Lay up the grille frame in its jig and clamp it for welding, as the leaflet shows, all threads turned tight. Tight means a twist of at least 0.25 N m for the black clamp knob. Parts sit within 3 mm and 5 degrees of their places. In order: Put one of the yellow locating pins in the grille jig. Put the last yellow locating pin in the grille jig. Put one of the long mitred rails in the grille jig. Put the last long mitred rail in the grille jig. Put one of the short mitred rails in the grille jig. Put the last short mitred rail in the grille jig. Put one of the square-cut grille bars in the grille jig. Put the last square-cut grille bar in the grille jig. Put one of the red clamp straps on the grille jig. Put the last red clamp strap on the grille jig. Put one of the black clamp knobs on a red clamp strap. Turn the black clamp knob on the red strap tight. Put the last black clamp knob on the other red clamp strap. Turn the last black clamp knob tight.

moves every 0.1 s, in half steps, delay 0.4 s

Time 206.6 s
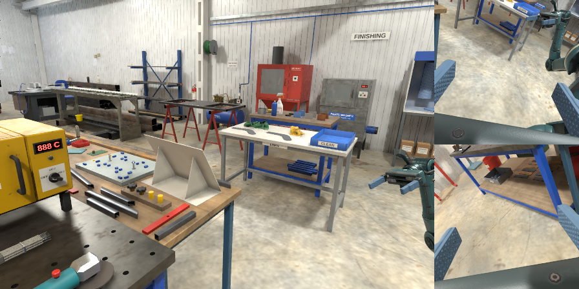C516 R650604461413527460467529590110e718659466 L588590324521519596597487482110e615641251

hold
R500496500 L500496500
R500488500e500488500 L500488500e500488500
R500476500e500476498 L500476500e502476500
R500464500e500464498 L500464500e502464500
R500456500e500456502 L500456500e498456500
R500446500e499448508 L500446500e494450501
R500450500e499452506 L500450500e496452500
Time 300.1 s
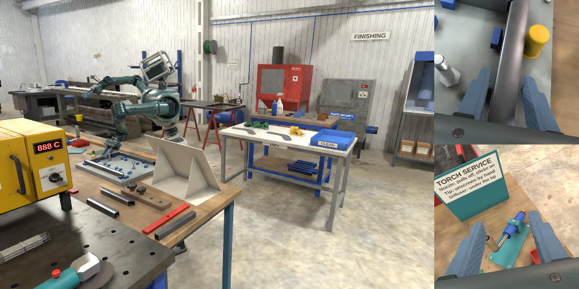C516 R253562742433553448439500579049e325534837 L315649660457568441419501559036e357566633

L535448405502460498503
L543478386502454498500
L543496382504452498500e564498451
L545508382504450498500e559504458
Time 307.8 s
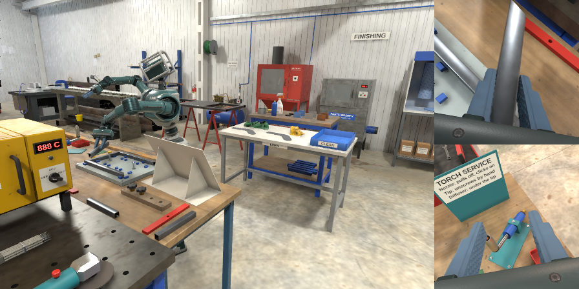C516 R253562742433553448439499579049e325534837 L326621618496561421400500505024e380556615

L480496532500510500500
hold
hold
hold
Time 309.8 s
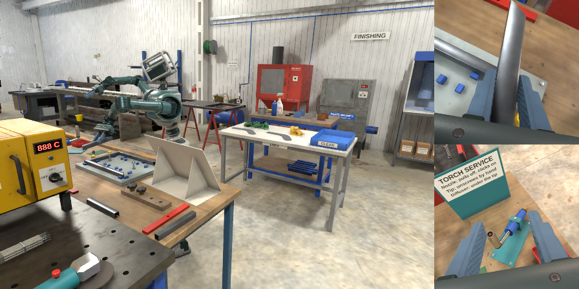C516 R257562742432553449440500580049e331534836 L314619643473561426406500534024e367556626

B477530486
B475533485
B474535485
B472536484
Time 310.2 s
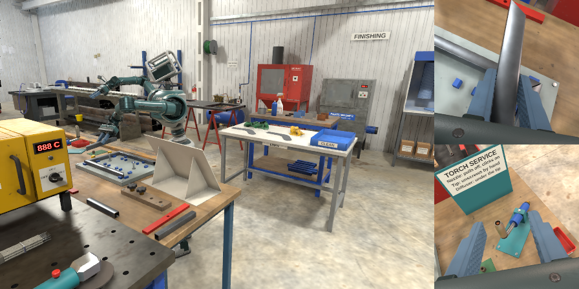C516 R268562741431553451442500581049e344534833 L322619640471561427407500537024e375556622

B471537483
B470538483
B470539483
B470540482
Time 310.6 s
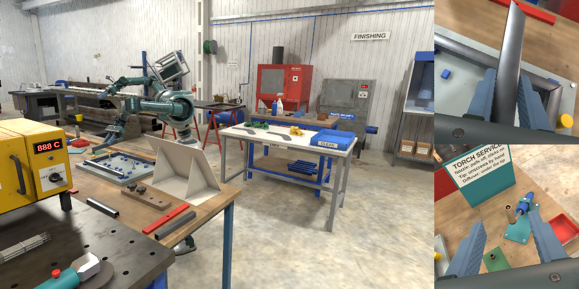C516 R284562739429553454446500584049e364534827 L333620636468561428409500541024e385556615

B470540482
B470539483
B470539483
B471538483
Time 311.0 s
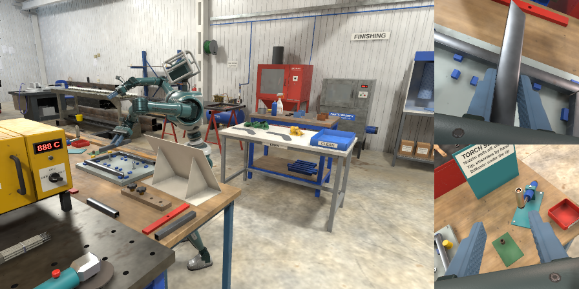C516 R303562735426553458450500587049e388534820 L347619630464561430411500545024e398556607

B472536484
B473535485
B474533485
B476531486
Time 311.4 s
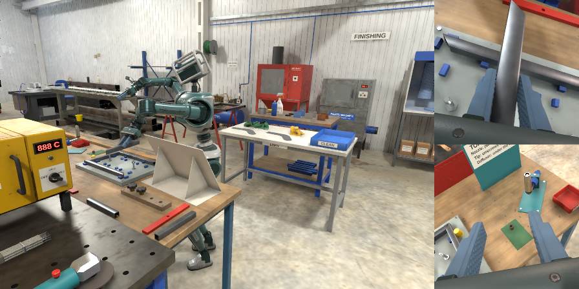C516 R322562731424553462455500589049e411534811 L360619623461561432413500550024e410556597

B478529487
B480526488
B482523489
B484520491
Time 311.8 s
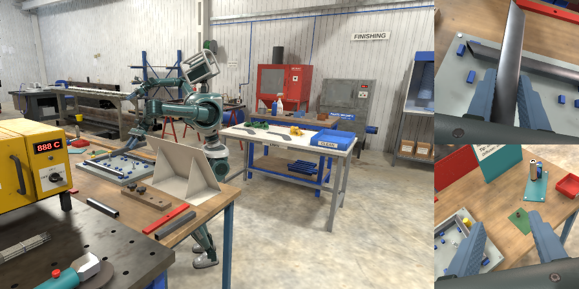C516 R339562726422553465459500591049e432534801 L372619617457561434416500554024e420556588

B487518493
B489514494
B492510495
B494507497
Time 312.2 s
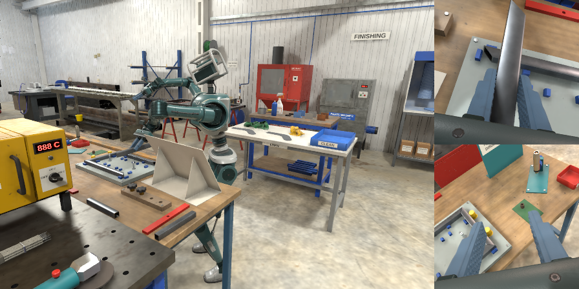C516 R352562722421553468462499593049e447534794 L381619612455561435418500557024e428556581

hold
hold
hold
hold
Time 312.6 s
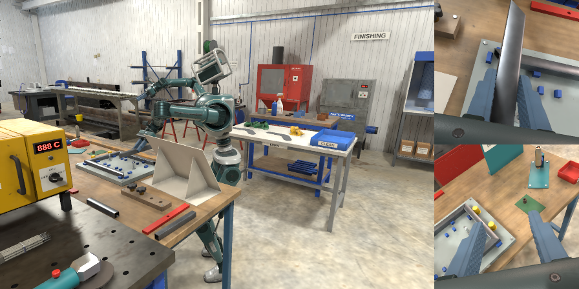C516 R359562719421553470464499593049e456534789 L386620608454561436419500559024e432556577

hold
L502504500
L502528502
L503554506
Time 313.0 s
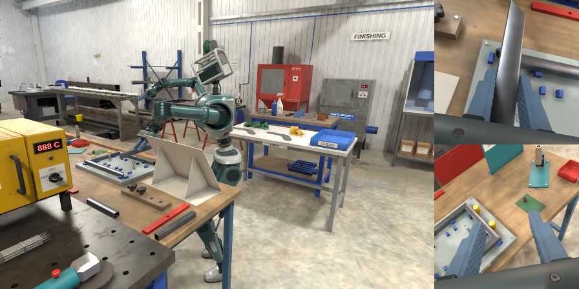C516 R360562719421553470464500593049e457534789 L386620608454561436419500559024e433556577

L505562507500498500500
L506554505
L504532502
hold
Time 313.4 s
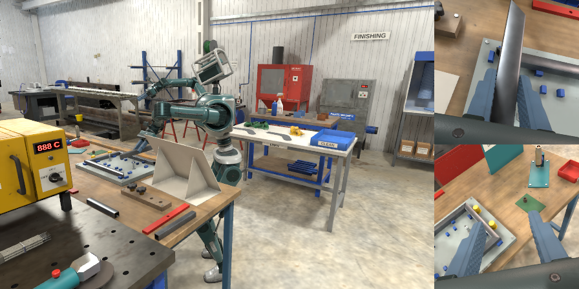C516 R360562719421553470464500593049e457534789 L387622608454561436419500559024e432558577

hold
hold
hold
hold
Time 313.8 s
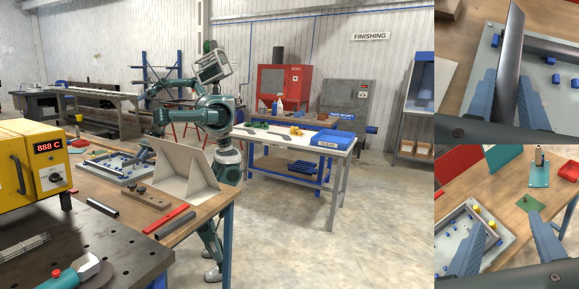C516 R360562719421553470464500593049e457534789 L387633609454562436419500558024e430565579

L502502500498500500500
L502504500496502500500
L502508500
L502508498
L504510498
L504510498
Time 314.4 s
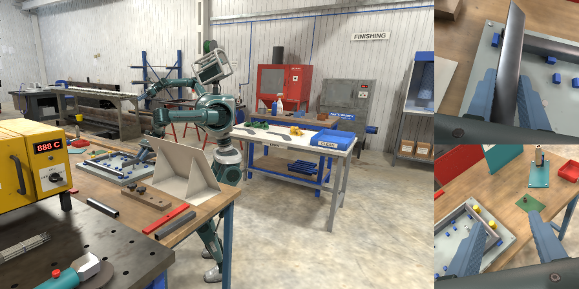C516 R360562719421553470464500593049e457534789 L388634609454561436419500558024e430565580

L504508498
L504508498
L504510498
L504510498
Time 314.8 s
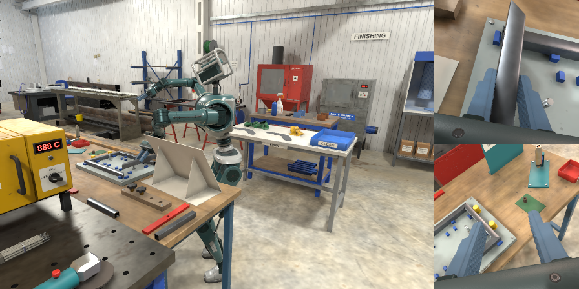C516 R360562719421553470464500593049e457534789 L388636609454561435419501559024e430566580

L502508498
L502508498
L500510498
L500510500
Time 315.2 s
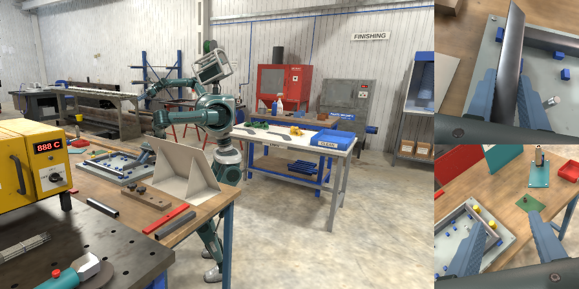C516 R360562719421553470464500593049e457534789 L389638608454561436419501559024e430568580

L500510502
L502510502
L500510500
L498508502
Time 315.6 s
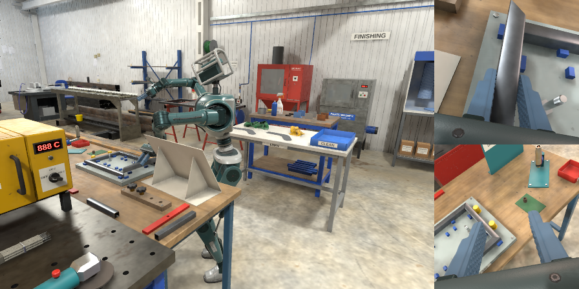C516 R360562719421553470464500593049e457534789 L389641608454561436419501559024e430569580

L496508504
L496508504
L498508502
L500510500
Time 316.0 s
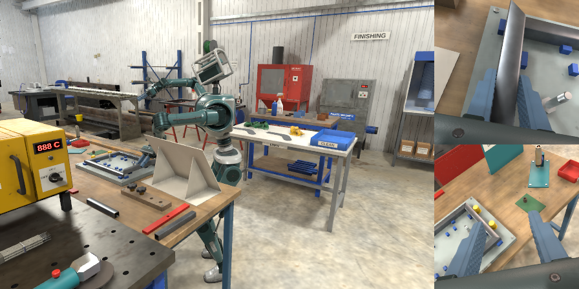C516 R360562719421553470464500593049e457534789 L389643608454561436419501559024e430571580

L500510500e497502508
L500510500
L500508502
L502510500500500500500
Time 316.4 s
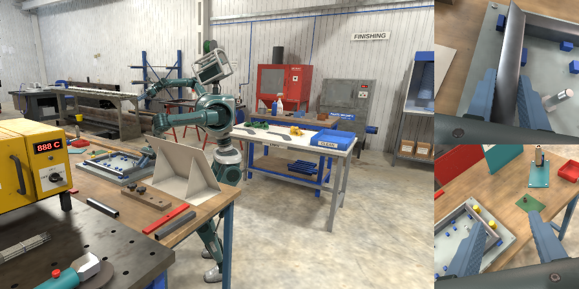C516 R360562719421553470464500593049e457534789 L388645609454561436419501559024e430572581

L502510500
hold
hold
hold
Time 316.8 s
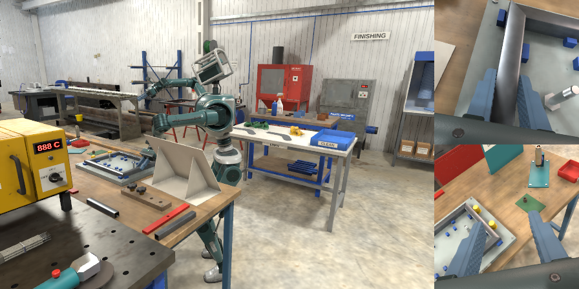C516 R360562719421553470464500593049e457534789 L388648609454561436419501559024e429573582

L500504500498500500511
hold
hold
hold
hold
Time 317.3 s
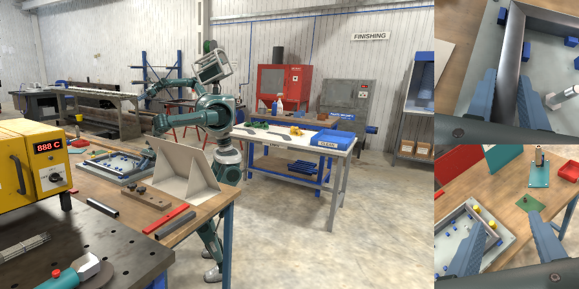C516 R360562719420553470464499593049e457534789 L388648609454561436419500559024e429573582

hold
L500474500
L500444500
L498414498500502500500
L494398495502502498500
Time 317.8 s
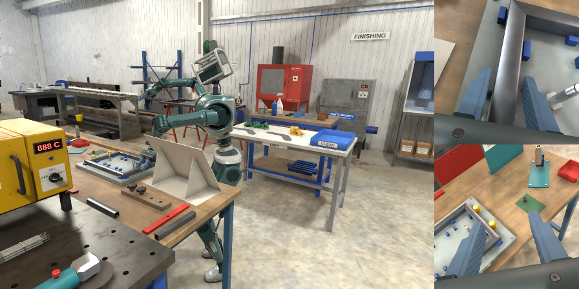C516 R360562719421553470464500593049e457534789 L388649609454561435419501559035e429574583

L487388491502506498500e519424472
L478386483502510498500
L470388477502514498500
L465392472504516498503
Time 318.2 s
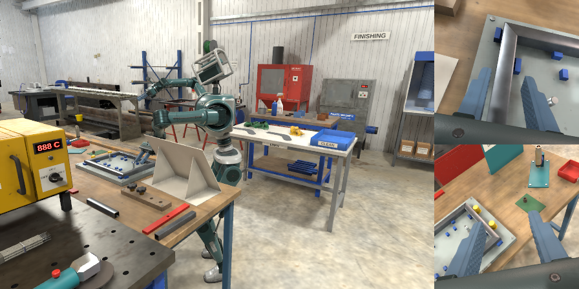C516 R360562719421553470464500593049e457534789 L388635608453561436420501559035e430567580

L459396469504518496500
L455400467504520496500e547452461
L452402463504522496500e546458465
L448402460504524496500
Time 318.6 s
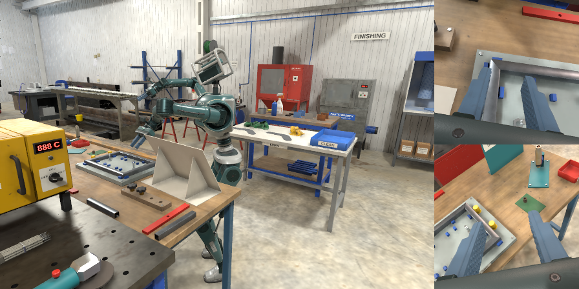C516 R360562719421553470464500593049e457534789 L383611604449563441425501566035e436552572

L448408460504524496500
L452414463504524496500
L465432472502518496503
L476454481500512498500
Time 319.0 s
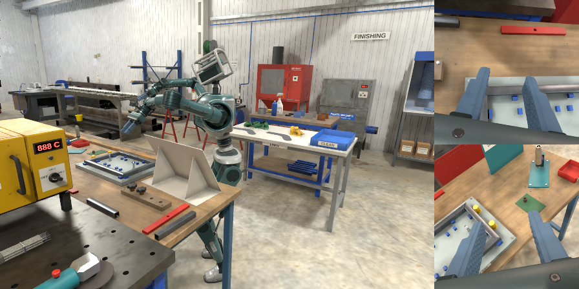C516 R360562719421553470464500593049e457534789 L373589597443566451436501576038e446542563

L487478493
L496494496500502500500
L500500500
hold
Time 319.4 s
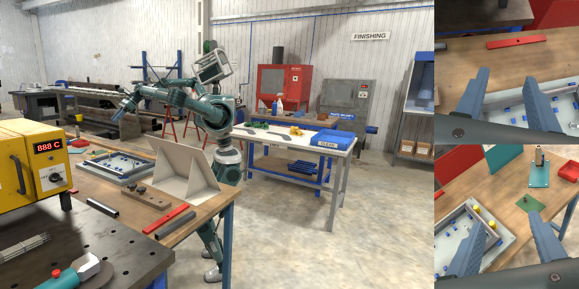C516 R360562719420553470464500593049e457534789 L364572590439569462447500585041e452538559

hold
hold
hold
L500502500
hold
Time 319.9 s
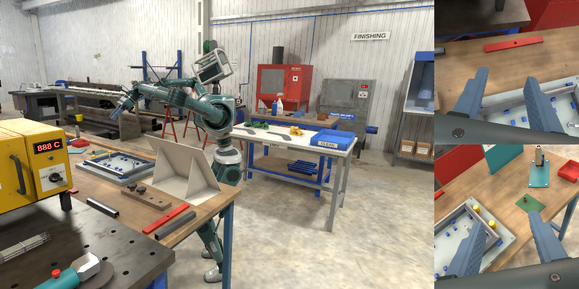C516 R360562719421553470464500593049e457534789 L362571589438569463449501586041e453538559

L500502502
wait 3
B501500503
B502500511
B503501522
B505503533
B507504544
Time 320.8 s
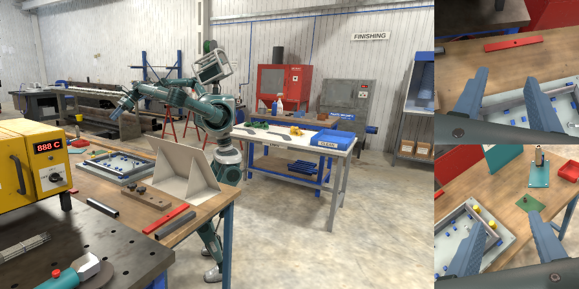C516 R360562719421553470464500593049e457534789 L362571589438569463449501586041e452538559

B508504554
B509504562
B510505569
B510506574
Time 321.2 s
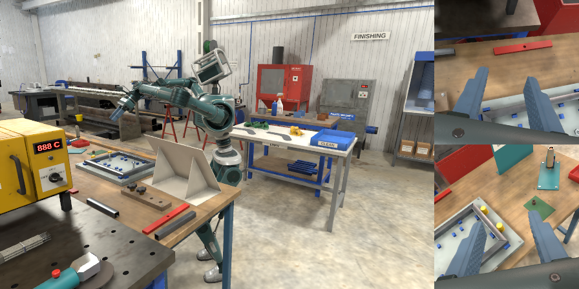C516 R356562710422553465459500591049e448534785 L366571580441569459444501583041e458538555

B511506577
B511506578
L500500500 B511506577
B511505575
